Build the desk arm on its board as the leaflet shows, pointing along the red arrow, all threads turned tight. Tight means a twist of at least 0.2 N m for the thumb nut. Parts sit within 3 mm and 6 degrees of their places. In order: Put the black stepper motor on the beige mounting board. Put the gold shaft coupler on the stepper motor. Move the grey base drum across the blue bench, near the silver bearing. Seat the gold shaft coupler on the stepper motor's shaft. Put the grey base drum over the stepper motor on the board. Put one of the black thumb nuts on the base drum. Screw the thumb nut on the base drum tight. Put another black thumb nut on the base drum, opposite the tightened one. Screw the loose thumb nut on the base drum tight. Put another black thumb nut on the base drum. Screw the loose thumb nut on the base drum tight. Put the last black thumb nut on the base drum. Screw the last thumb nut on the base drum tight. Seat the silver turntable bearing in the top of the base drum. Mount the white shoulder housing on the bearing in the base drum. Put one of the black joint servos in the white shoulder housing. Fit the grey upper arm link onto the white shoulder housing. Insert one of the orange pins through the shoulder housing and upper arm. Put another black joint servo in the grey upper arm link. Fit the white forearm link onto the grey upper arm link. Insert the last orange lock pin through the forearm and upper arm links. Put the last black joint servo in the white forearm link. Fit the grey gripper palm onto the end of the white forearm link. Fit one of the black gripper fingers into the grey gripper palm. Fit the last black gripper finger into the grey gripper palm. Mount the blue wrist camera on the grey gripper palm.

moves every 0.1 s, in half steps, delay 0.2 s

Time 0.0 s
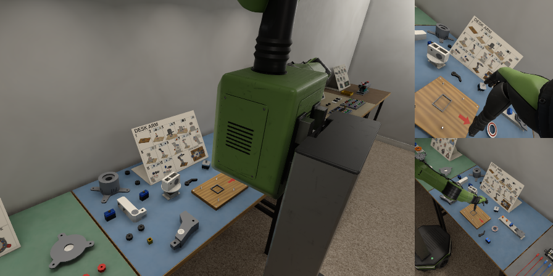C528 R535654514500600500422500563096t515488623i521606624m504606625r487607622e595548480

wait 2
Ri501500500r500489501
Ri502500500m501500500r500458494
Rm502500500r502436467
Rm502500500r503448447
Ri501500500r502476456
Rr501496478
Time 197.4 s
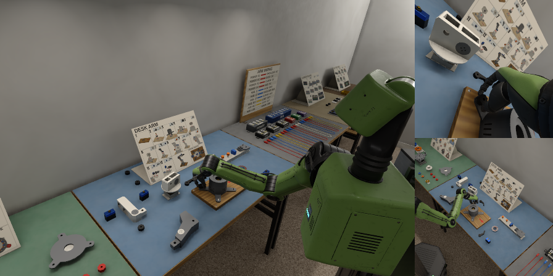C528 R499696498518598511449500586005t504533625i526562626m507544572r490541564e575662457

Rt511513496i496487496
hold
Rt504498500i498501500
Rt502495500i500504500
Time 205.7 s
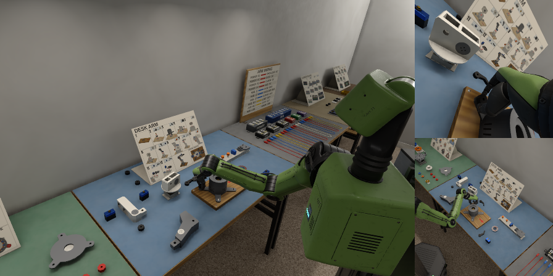C528 R499696499518598511449500586009t515530624i515565625m506544571r490540563e575662457

hold
Rm500500497r500501497
hold
Rm500500497r500501498
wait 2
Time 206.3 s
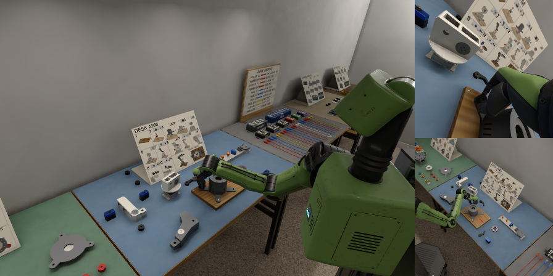C528 R499696499518598511449500586009t515530624i515565625m506544565r490541557e575662457

Rm500501499r500501499
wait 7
R502498498
hold
hold
Rt501513497i502487497
Rt501503499i501497499m500500501r500500501
Rt500495500i500505500m500500502r500499502
Rt497495500i502504500m500500503r500499503
R500500500t491497500i507502500m500500503
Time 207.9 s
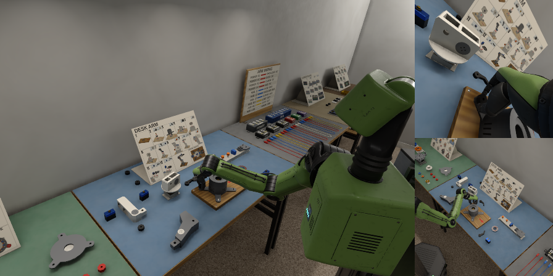C528 R499696498518598511449500586010t515530624i515565626m507545563r490543556e575662457

Rt487503500i513497500m500500503r500500502
Rt486507500i514493500r500500502
Rt492508500i509492500
Rt500510500i500491499m500500501
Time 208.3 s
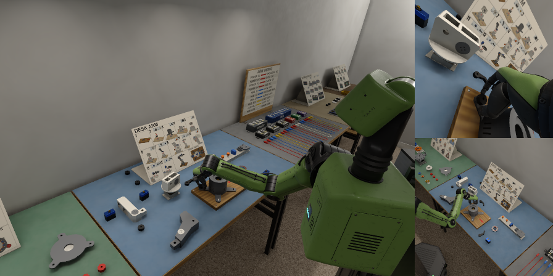C528 R499696498518598511449500586015t507527624i522568626m507545567r490542559e575662457

Rt507512499i494488497r500500501
Rt510512498i493487496m500500501
Rt510507499i494490497
Rt511507499i495491497m500500501
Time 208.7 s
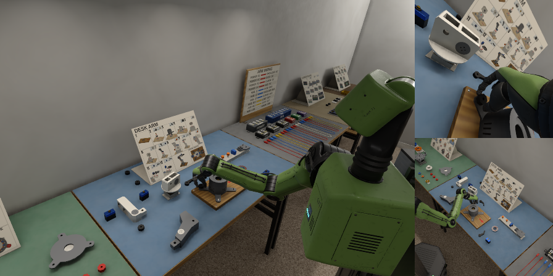C528 R499696498518598511449500586001t501536624i529560626m506545568r490542560e575662457

Rt511507498i494491496
Rt511508498i494491496
Rt512509497i494490496r500500501
Rt512510497i494489496
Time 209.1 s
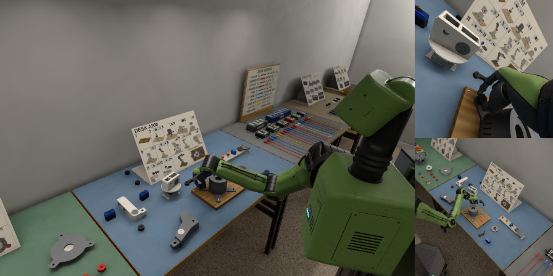C528 R499696499518598511449500586003t503535624i527561626m506545569r490542561e575662457

Rt512511496i494489496
Rt511512496
Ri497487496
Rt505498500i498501500m500500501
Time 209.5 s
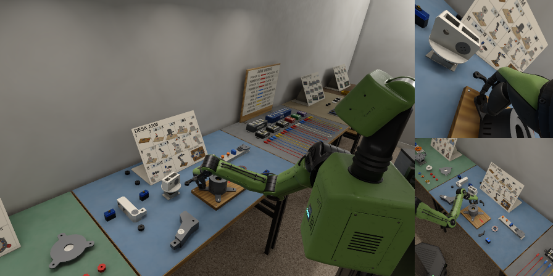C528 R499696498518598511449500586008t509531624i519565626m506545569r490542562e575662457

Rt503495500i499504500
Ri501504500
Rt495498500i505502500
Rt489502500i511498500
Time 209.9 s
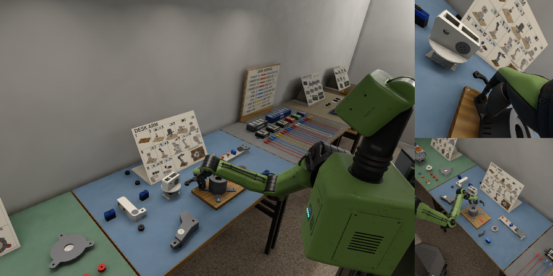C528 R499696498518598511449500586012t514529624i515567626m507544570r490542562e575662457

Rt485506500i514494500
Rt489508499i511492499
Rt496509500i503492499
Rt505511499i496489498
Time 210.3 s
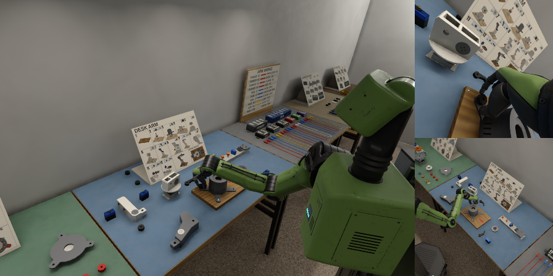C528 R499696498518598511449500586013t505528624i526567626m506545570r490542562e575662457

Rt509512499i493487497
Rt511508499i494490497
hold
Rt511507498i495491496
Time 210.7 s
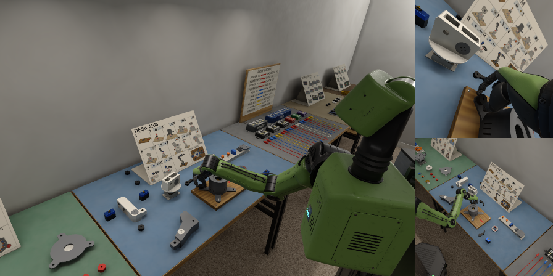C528 R499696498518598511449500586001t501536624i529560626m506545570r490542562e575662457

Rt511508498i494490496
Rt512509497i494490496
Rt512510497i493490496
Rt512511496i494489496
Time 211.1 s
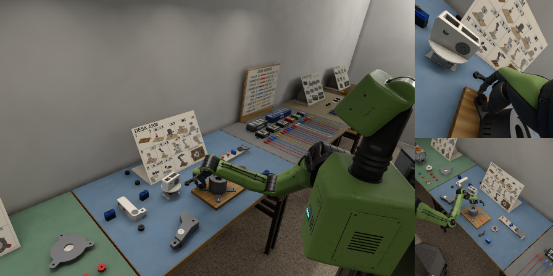C528 R499696499518598511449500586004t504534624i526562626m506545570r490542562e575662457

Rt512512496i495488496
Ri497487496
Rt505499500i497499499
Rt503496500i499502499
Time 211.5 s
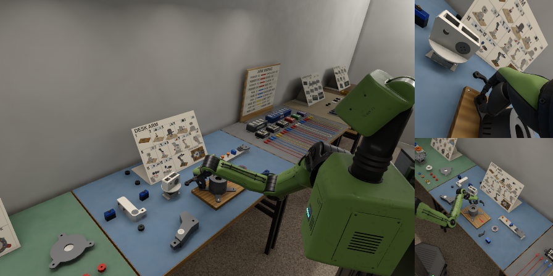C528 R500696499518598511449500586009t510531624i518566626m506545570r490542562e575662457

Rt502495500i500503500
Rt498496500i503502500
Rt491500500i509500500
Rt486504500i513496500
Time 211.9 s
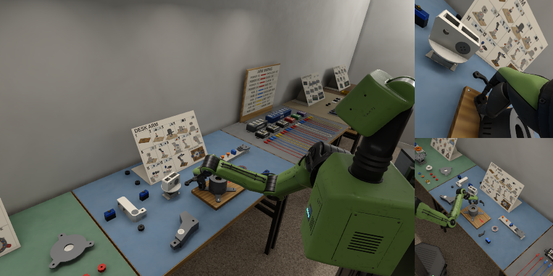C528 R499696498518598511449500586014t514528624i515568625m507545570r490542562e575662457

Rt486507500i513493500
Rt493508500i507492500
Rt502510499i499490498
Rt509513499i494488497
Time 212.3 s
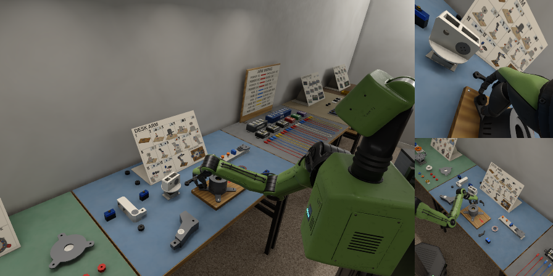C528 R499696498518598511449500586013t504528624i526567626m506545570r490542562e575662457

Rt510512498i493487496
Rt511508499i494490497
Rt511508499
Rt512508498i494490496
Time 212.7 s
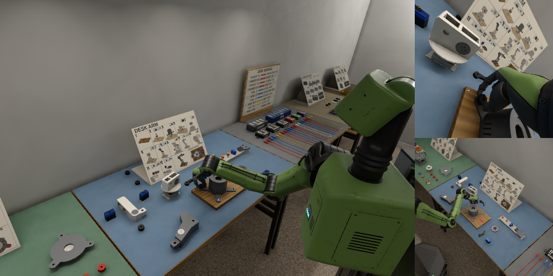C528 R499696498518598511449500586002t501536624i528561626m506545570r490542562e575662457

Rt512509498i494490496
Rt512509497i493489496
Rt512510496i494488495
Rt511511496i495488496
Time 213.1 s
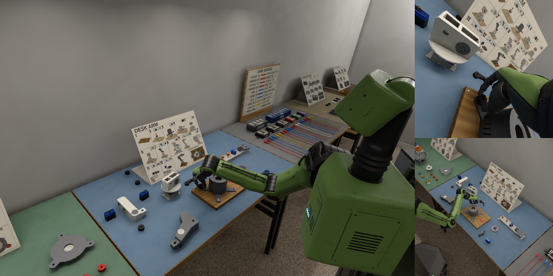C528 R499696499518598511449500586006t505533624i525563626m506545570r490542562e575662457

Ri496487496
hold
Rt502497500i498501499
Rt501494500i500504499
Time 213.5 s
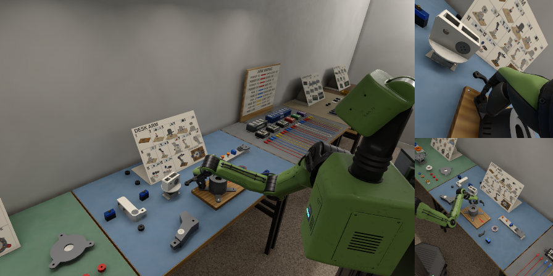C528 R500696499518598511449500586009t513531624i517566626m506545570r490542562e575662457

Rt499494500i501503500
Rt494498500i507501500
Rt488502500i512497500
Rt486507500i514494500
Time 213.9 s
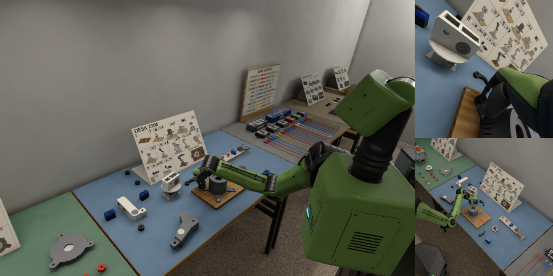C528 R499696498518598511449500586015t515527624i515569625m507545570r490542562e575662457

Rt490508500i509493500
Rt498509500i502491499
Rt506512499i495488498
Rt510513498i493487496
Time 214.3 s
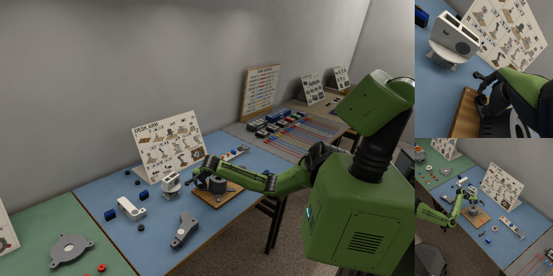C528 R499696498518598511449500586010t502530624i529565626m506545570r490542562e575662457

Rt510507499i494491497
Rt511507499
Ri495491497
Rt510507498i494491496
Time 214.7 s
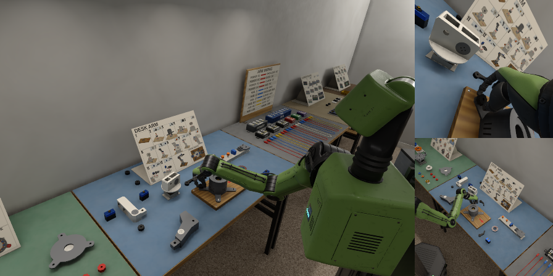C528 R499696498518598511449500586000t502537624i528560626m506545570r490542562e575662457

Rt511508497i493490496
Rt512509496
Ri495489496
Rt510512496i496488496
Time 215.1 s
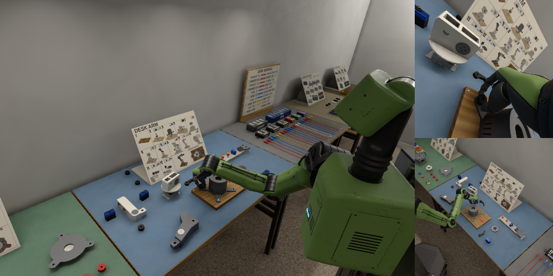C528 R499696498518598511449500586006t506533624i523563626m506545570r490542562e575662457

Rt509512496
Rt504498500i497501499
Rt502495500i498503499
Rt501495500i500504499
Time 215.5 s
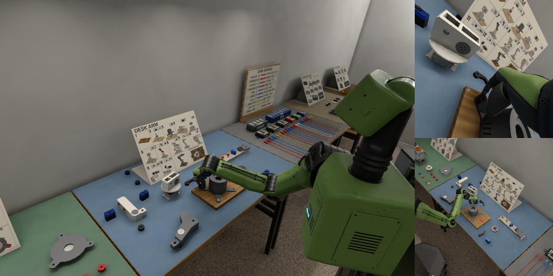C528 R499696498518598511449500586009t513531624i516565626m506545570r490542562e575662457

Rt496497500i504502500
Rt490500500i510499500
Rt486505500i514495500
Rt487507500i512493500
